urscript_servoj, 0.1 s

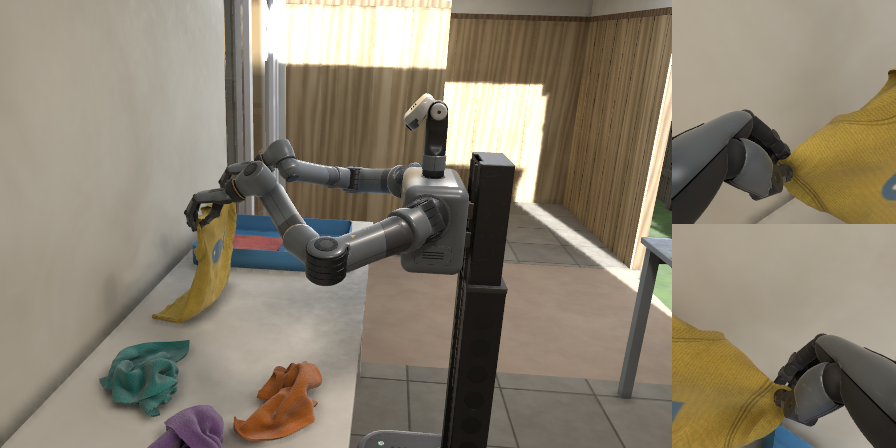R joints 57 59 -42 112 34 -74 60, 682 -171 1114, 36 0 -93, 93 -1 36, 0, tips 18 45 120, 25 61 125, 6 60 125, -13 54 121. L joints 61 56 -47 111 33 -75 63, 681 138 1108, 35 0 -94, -94 0 -35, 0, tips 17 -47 120, 25 -60 125, 6 -59 125, -13 -52 121. Torso joints 624. Base. Camera 186 1628 1605, 8 -95 -30, -100 -9 3
servoj([0.9863, 1.0289, -0.7362, 1.9470, 0.5912, -1.2902, 1.0493]) # right
rq_move(255) # right
set_thumb([0.018, 0.045, 0.120]) # right
set_index([0.025, 0.061, 0.125]) # right
set_middle([0.006, 0.060, 0.125]) # right
set_ring([-0.013, 0.054, 0.121]) # right
servoj([1.0576, 0.9796, -0.8237, 1.9304, 0.5737, -1.3158, 1.1043]) # left
rq_move(255) # left
set_thumb([0.017, -0.047, 0.120]) # left
set_index([0.025, -0.060, 0.125]) # left
set_middle([0.006, -0.059, 0.125]) # left
set_ring([-0.013, -0.052, 0.121]) # left
set_torso([0.624])
set_base([0.000, 0.000, 0.0000])

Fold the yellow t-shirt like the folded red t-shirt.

servoj([0.9315, 1.0556, -0.7312, 2.0151, 0.5864, -1.3045, 1.0790]) # right
set_thumb([0.021, 0.068, 0.108]) # right
set_index([0.023, 0.041, 0.117]) # right
set_middle([0.006, 0.049, 0.119]) # right
servoj([1.0140, 1.0107, -0.8324, 2.0023, 0.5680, -1.3304, 1.1405]) # left
set_thumb([0.021, -0.069, 0.108]) # left
set_index([0.023, -0.038, 0.116]) # left
set_middle([0.006, -0.048, 0.120]) # left
set_ring([-0.013, -0.053, 0.121]) # left
set_base([0.000, 0.000, -0.0002])
